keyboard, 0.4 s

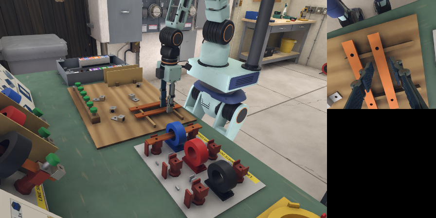R 35 443 839, 0 100 0, 51 0 -86, 42. Base. Camera 491, 3 48 87, 100 -5 0

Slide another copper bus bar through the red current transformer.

> f2 x40
